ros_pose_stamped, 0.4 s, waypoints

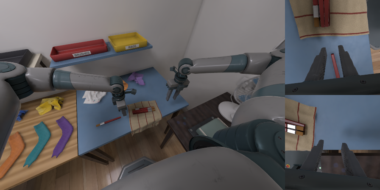R 447 -389 111, 1 8 -100, -13 -99 -8, 46. L 492 -45 72, 0 -1 -100, -100 8 0, 31. Base. Head -23 49. Camera 127 -33 652, 60 -25 -76, -38 -92 0
right_pose: {position: {x: 0.4471, y: -0.3895, z: 0.1113}, orientation: {x: -0.997, y: 0.066, z: -0.003, w: 0.038}}
right_gripper: {position: 0.0459}
left_pose: {position: {x: 0.4922, y: -0.0455, z: 0.0716}, orientation: {x: 0.680, y: -0.734, z: 0.002, w: 0.002}}
left_gripper: {position: 0.0307}
base: {forward: 0.0000, left: 0.0000, turn_left: 0.000}
head: {pan: -0.395, tilt: 0.858}

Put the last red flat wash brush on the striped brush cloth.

right_pose: {position: {x: 0.4471, y: -0.3893, z: 0.1116}, orientation: {x: -0.997, y: 0.066, z: -0.003, w: 0.038}}
left_pose: {position: {x: 0.5010, y: 0.0775, z: 0.0477}, orientation: {x: 0.710, y: -0.704, z: 0.000, w: 0.001}}
left_gripper: {position: 0.0282}
